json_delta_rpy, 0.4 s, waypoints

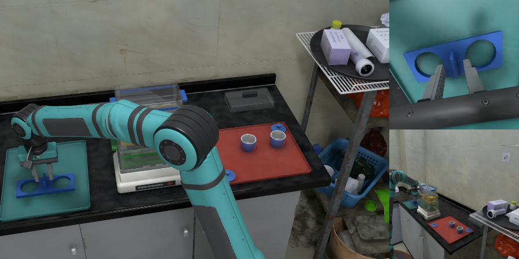R 317 711 784, 0 0 -100, -39 92 0, 32. Base. Camera -653 77 1893, 75 12 -65, 18 -98 2

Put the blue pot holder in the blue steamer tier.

{"arm": {"position": {"x": -0.2, "y": -0.2, "z": -16.8}, "rotation": {"roll": 0.1, "pitch": 0.0, "yaw": 0.0}}, "base": {"forward": -0.1, "left": -0.2, "turn_left": 0.0}}
